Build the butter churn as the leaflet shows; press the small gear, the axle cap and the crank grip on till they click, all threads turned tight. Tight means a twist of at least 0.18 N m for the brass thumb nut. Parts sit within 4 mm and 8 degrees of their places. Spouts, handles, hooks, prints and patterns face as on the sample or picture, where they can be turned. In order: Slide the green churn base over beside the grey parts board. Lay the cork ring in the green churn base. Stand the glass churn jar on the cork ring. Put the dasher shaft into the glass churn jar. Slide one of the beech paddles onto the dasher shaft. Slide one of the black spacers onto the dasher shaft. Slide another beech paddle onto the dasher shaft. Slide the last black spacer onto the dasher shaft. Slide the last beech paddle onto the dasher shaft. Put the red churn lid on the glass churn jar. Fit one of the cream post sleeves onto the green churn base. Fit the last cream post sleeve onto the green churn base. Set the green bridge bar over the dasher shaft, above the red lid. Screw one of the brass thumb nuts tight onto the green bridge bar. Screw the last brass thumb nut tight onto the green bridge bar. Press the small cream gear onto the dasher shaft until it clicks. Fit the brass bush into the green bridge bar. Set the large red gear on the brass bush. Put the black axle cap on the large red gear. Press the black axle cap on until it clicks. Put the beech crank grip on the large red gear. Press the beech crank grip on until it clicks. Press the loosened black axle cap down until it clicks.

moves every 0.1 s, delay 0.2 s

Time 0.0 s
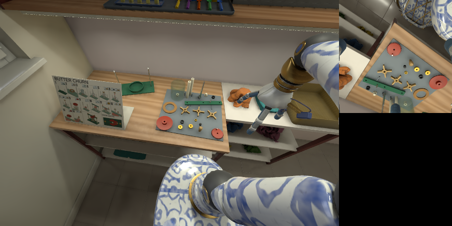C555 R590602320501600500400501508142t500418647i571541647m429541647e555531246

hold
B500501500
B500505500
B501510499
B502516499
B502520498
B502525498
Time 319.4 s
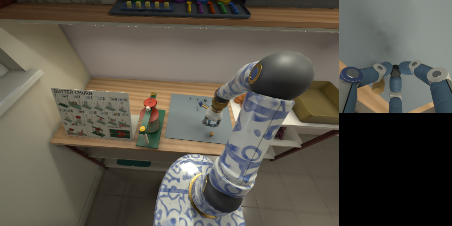C555 R564666352500600501594499534011t500486646i512507646m489507646e557540298

R457475508500485501500
R456476506499485501500
R456476506500486501500
R456477506500486500500
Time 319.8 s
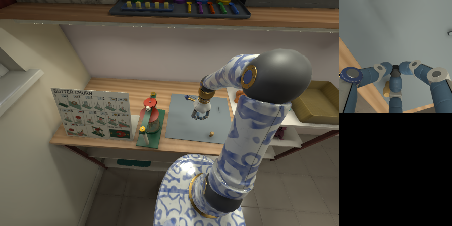C555 R543653356500600500583500556011t500486646i512507646m489507646e551538294

R456477507500485500500
R455477507500485501500
R456477507500485501500
R456477507500485501500
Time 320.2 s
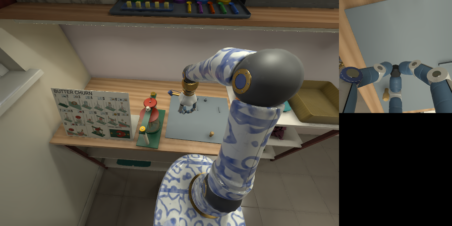C555 R525644359500600501570500571011t500486646i512507646m489507646e545537293

R455479506499486501500e493505510
R455480506499486501500
R454482506500487501500
R454486506500489500500
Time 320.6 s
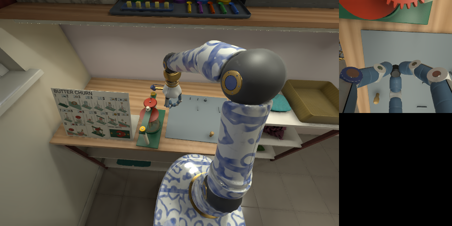C555 R502633362499600500550501587011t500486646i512507646m489507646e541539297

R462491505500493500500
R473495504500497501500
R486497501501499501500
hold
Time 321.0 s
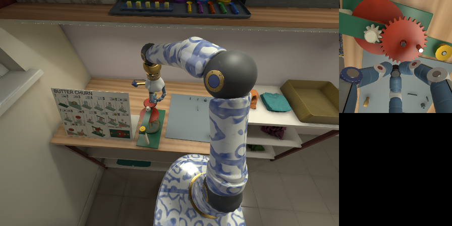C555 R487629364499600499539501592011t500486646i512507646m489507646e535543303

hold
hold
R494502502499500501500
R489505504
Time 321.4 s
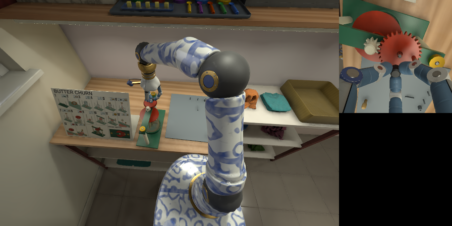C555 R484628365499600500539500592011t500486646i512507646m489507646e534543303

R491507504
R495506502500500501500
R498506500
R499506500i495497498m505495497
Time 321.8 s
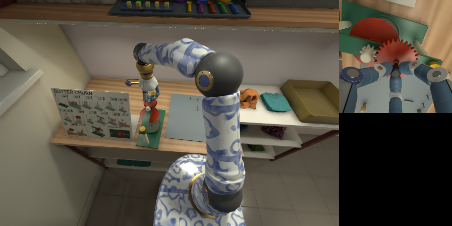C555 R481631366497600499539502592011t500486646i512507646m489507646e532546306

R500503500
hold
Rt500503499i498498499m503497498
R500500500
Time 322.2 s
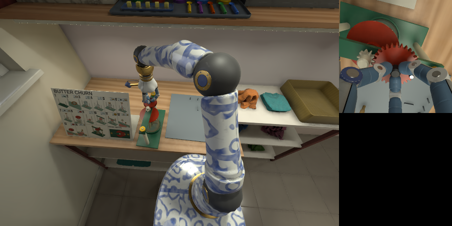C555 R481632366497600499539502592011t500486646i512507646m488506646e532546306

hold
R500500500499500501500
R500500500498500502500t500502499i498499499m503498499
R500500500499500502500t500501500i499500500m501499500
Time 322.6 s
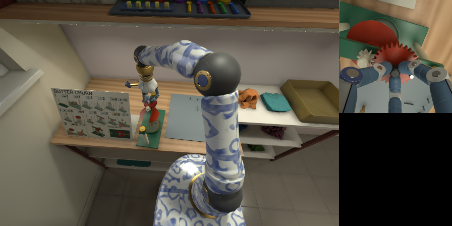C555 R481632366497600499539502592012t500486646i512506646m488506646e533546307

Rt500499500i501500500m499500500
Rt500499500i501501500m499501500
Rt500498500i502501500m498501500
Rt500497500i503501500
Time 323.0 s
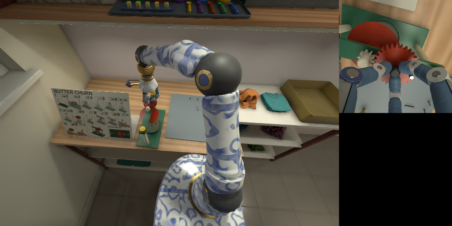C555 R480633366495600498539504592014t500485647i513507646m487507646e533546307

Rt500495500i504502500m496502500
Ri504503500m496503500
hold
Rt500499500
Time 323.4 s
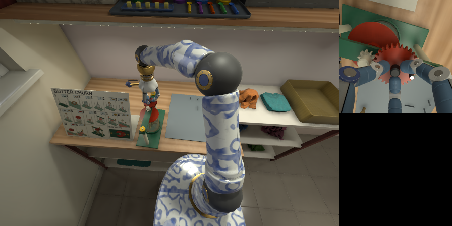C555 R480633366495600498539504592022t500480646i517509646m483509646e533546307

Rm499501500
hold
hold
R500493500501500497500
R500487500502500495500t500503500i498499500m502499500
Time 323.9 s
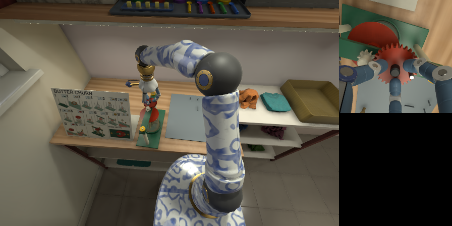C555 R480633366495600498539504592026t500479647i518510646m482510646e533546307

R499491499502500497500t500505500i496498500m504498500
R500497500t500505500m504498500
Rt500505500i496498500m504498500
R500500500t500505500i496498500m504498500
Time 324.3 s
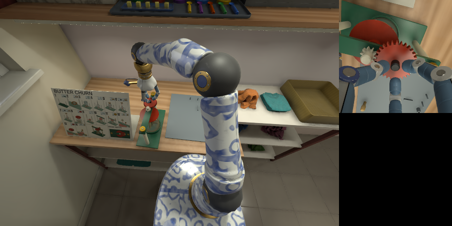C555 R480629366499600500539500592019t500483647i515509646m484509647e532545305

Rt500505500i496498500m504498500
Rt500505500i496498500m504498500
Rt500505500i496497500m504498500
Rt500505500i496497500m504497500
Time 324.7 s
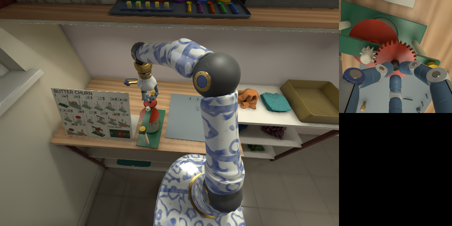C555 R480629366499600500539500592008t500489647i511507646m489507647e532545305

Rt500505500i496497500m505497500
R500501500i496498500m505497500
R500505500t500502499i498499499m502499499
R500509500t500506497i494496496m506496496
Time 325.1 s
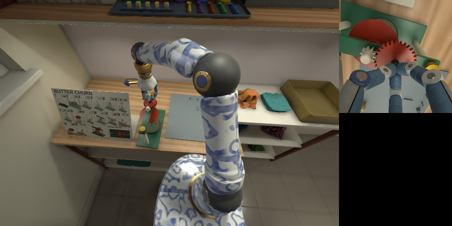C555 R480629366499600500539500592000t500493648i508505647m492505648e532545305

R500512500t500508496i491494495m509494494
R501514501
R501515501m509494495
hold
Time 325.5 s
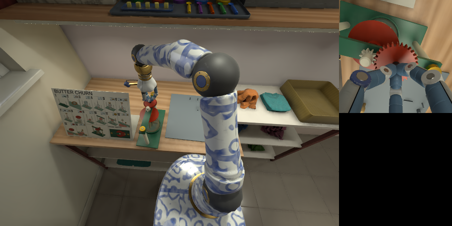C555 R480631366499600501539500592000t500494647i507505647m492505647e531546307

hold
R501503502
R503493501499501499500
R511485498500507499500t500505497i494496496m507496496
R522482494501513500500t500500499i498498499m502498499
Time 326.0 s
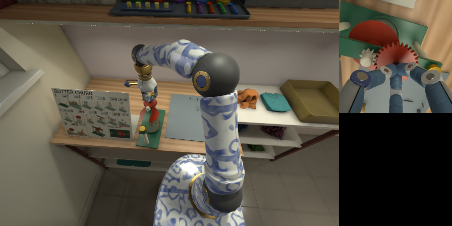C555 R480630366499600500539501592000t500494647i507504647m493505647e532545305

R534492489500519500500t500492500i505502500m495502500
R543504486499523500500t500497500i501500500m499500500
R547513485500521500500t500494500i505503500m495503500
R547518484500517499500t500498500i502501500m498501500
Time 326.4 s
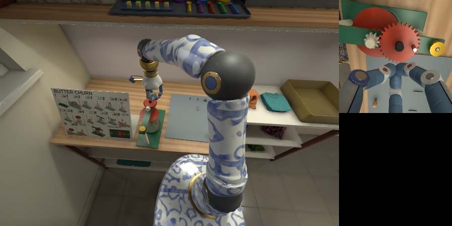C555 R492626363499600500559500581004t500490647i509505647m492505647e537539296

R545520485499513499500t500493500i506504500m494504500
R544521486499511500500t500498500i502501500m498501500
R545522485500510500500t500494500i506503500m494503500
R544522485500508499500t500498500i502501500m498501500
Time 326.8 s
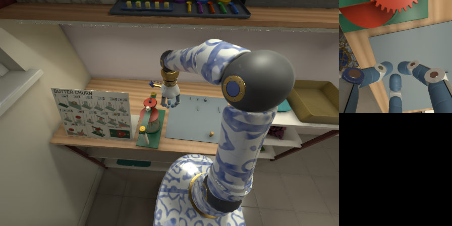C555 R513634356499600500577500564014t500484647i513507647m487507647e543535287

R544523486500507499500t500494500i506503500m494503500
R544523486500507500500t500498500i502501500m498501500
R544522485500507500500t500495500i505503500m495503500
R544522486500506499500t500498500i502501500m498501500
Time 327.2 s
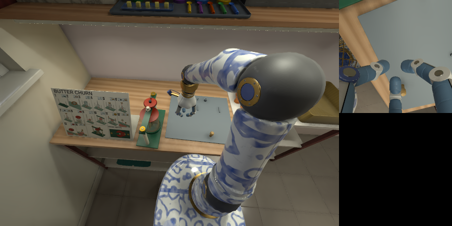C555 R533644349499600501585500553024t500480647i517510647m483510647e547533283

R544523486499505499500t500495500i505503500m495503500
R544523486500504499500
R544523487500503499500e517503508
R542522487500502499500
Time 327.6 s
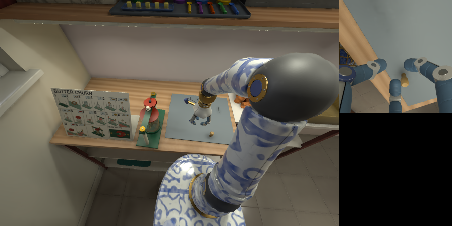C555 R552655342499600500589501545033t500475647i521512647m479512647e552534285

R535518489
R525513492
R513506496
hold
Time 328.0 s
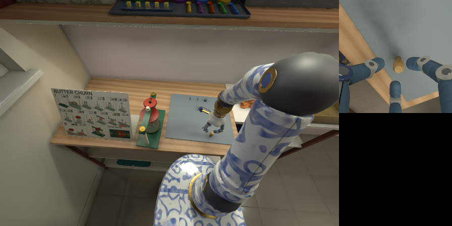C555 R570664337500600500590500543037t500474647i523513647m477513647e559536289

hold
R499500500
hold
R500500500
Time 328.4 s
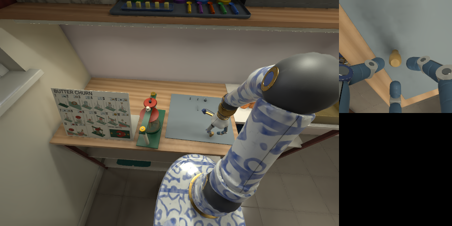C555 R571665337500600500590500543037t500474647i523513647m477513647e559536289

R500506500
R500516500
R500520500
R500518500
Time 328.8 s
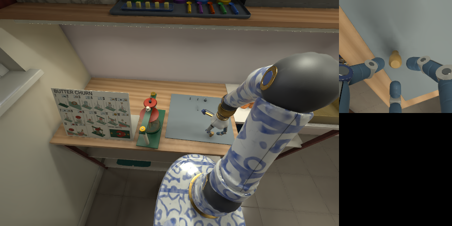C555 R571668337500600500590500543037t500474647i523513647m477513647e560538292

R500512500
hold
hold
Rt500504500i497499500m503499500
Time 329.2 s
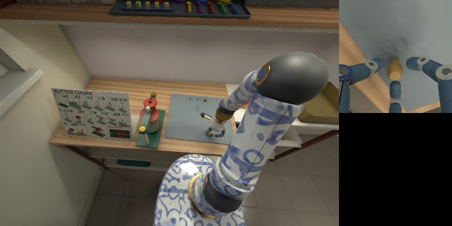C555 R571674336500600500590500543037t500474647i523513647m477513647e561540296

Rt500509500i492496500m508496500
Rt500502499i497498499m503499499
Rt500505498i492495497m507496497
Rt500505500i496498500m504498500
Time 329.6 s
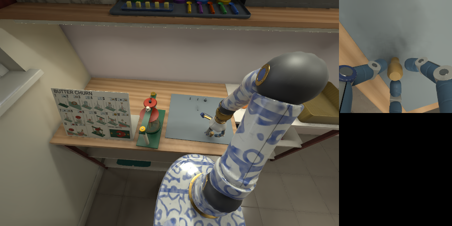C555 R571673337500600500590500543026t500479646i518510646m482511646e561540296

Rt500503501m502498501
Rt500499500i501500500m499500500
Rt500501498i496497497m503498497
Rt500505496i492495495m508496495
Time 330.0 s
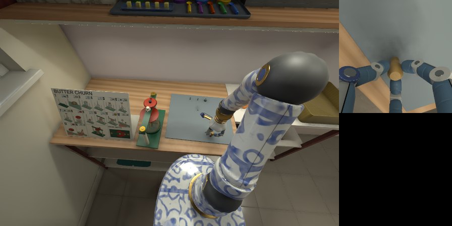C555 R571673337500600500590499543021t500481647i516509647m484510646e561540296

Rt500507497i491495496m509495496
R500499499
R500494500i492496496
R500489500
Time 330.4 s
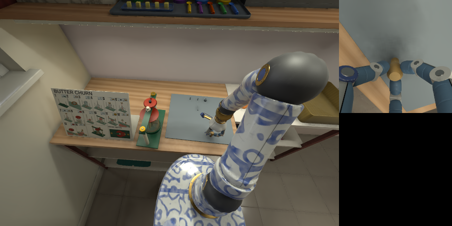C555 R571673336500600500590500543018t500482645i514508645m485509645e561540296

R500486500
R500486500
R500492500
R500498500
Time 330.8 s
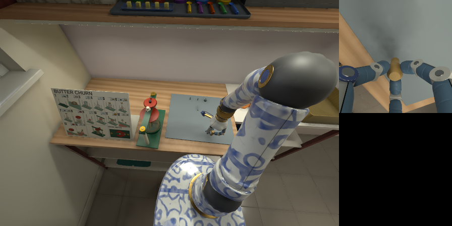C555 R571667337500600501590499543018t500482645i514508645m485509645e560537291

hold
hold
R491494503
R480488508500498501500
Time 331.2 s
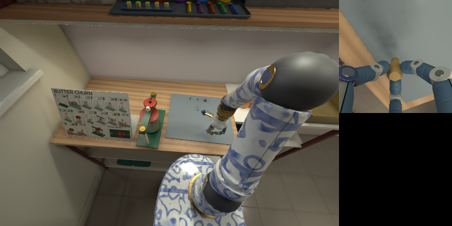C555 R571667337500600500590499543018t500482645i514508645m485509645e560537291

R469483512500494501500
R461479515500491500500
R458476517500489500500
R457476517499487501500
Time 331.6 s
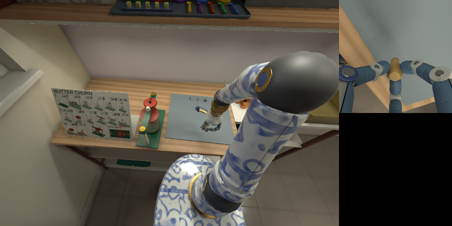C555 R558660342500600501586500550018t500482645i514508645m485509645e554535288

R457476518499485501500
R458477518500484501500
R458477517500484501500
R458476517500484501500
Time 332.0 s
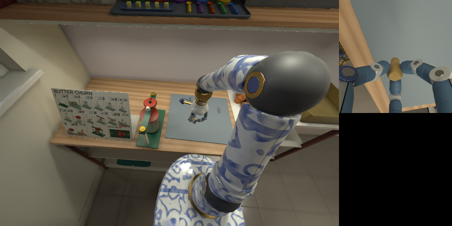C555 R539649350500600500573500568018t500482645i514508645m485509645e549535287

R457476517500484501500
R457477517500484501500
R458477517500484501500
R458476518500484501500
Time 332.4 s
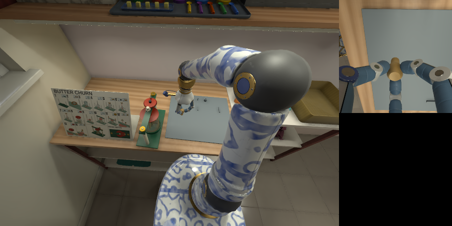C555 R520639357499600499554501584018t500482645i514508645m485509645e545536291

R458477517500484501500
R458477517500486501500e491511521
R458477517500488501500
R460478517500490501500
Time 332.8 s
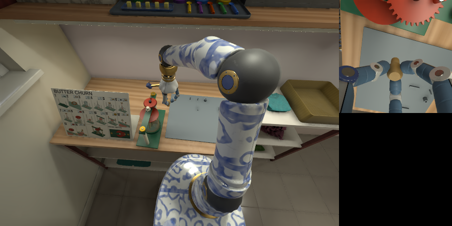C555 R501628365499600499533502595018t500482645i514508645m485509645e541540299

R467482513500493500500
R476487509500497500500
R487493505
hold
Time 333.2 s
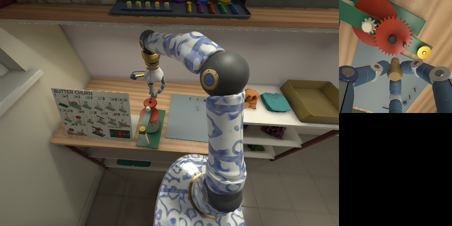C555 R486620371499600498522502598018t500482645i514508645m485509645e534546306

hold
hold
R494503501
R488507503
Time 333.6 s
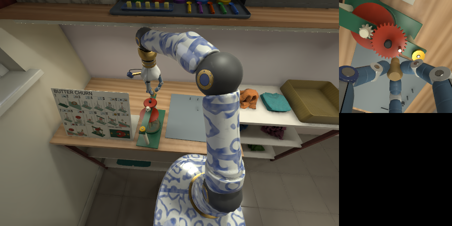C555 R485620372498600498522502597018t500482645i514508645m485509645e534546307

R490509503501500500500
R495508501
R498507500
R499507500
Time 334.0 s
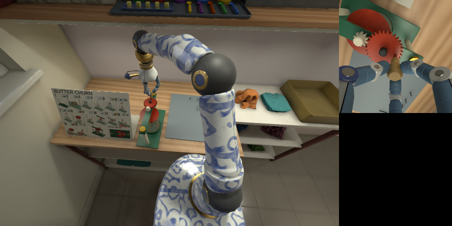C555 R481623372499600499522502597018t500482645i514508645m485509645e531548309

hold
hold
hold
hold
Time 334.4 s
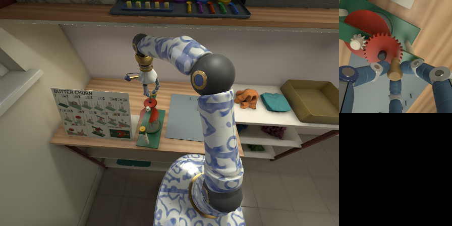C555 R481625372498600499522501597018t500482645i514508645m485509645e531548309

R501504500
R501508500499499500500t500504498i494496497m506497497
Rt500502499i498499499m502499499
Rt500499500i501500500m499500500
R500500500t500499500i501501500m499501500
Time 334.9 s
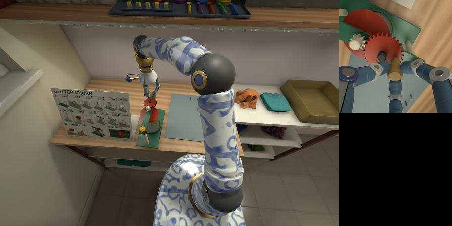C555 R481627372498600498522502598018t500482645i514508645m485509645e531549310

Rt500498500i501501500m498501500
Rt500498500i502501500m498501500
Rt500496500i503502500m497502500
Rt500496500i504503500m496502500
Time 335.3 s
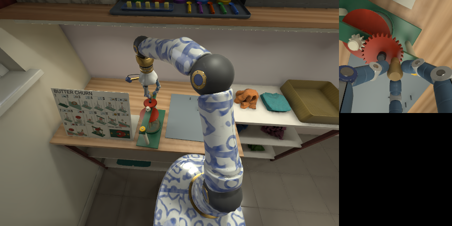C555 R481627372498600498521502598022t500480646i516509645m483510645e531549310

Rt500496501i504503501m496502501
Ri504502501
Rm498501501
Rt500499500
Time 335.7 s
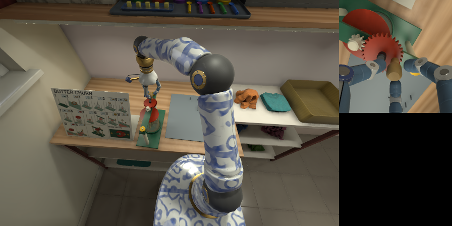C555 R481627372498600498522502598033t500475646i521512646m479512646e531549310

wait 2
R500498500
R500497500500502500500t500497500i503502500m497502500
R500498501501511500500t500491500i508505500m492505500
R500499502501520500500t500487500i512507500m488507500
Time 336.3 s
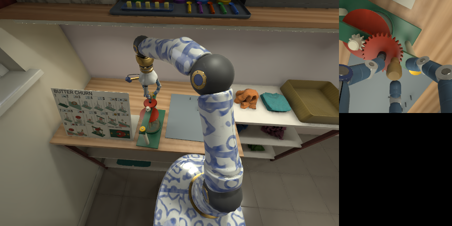C555 R481626373498600498523502597036t500473646i523513646m477513646e531549310

R501500503500524500500t500484500i515509500m485509500
R501500503500526499500t500483500i516509500m484509500
R501500502500526499500t500483500i516509500m484509500
R501499502501526499500t500483500i516509500m484509500
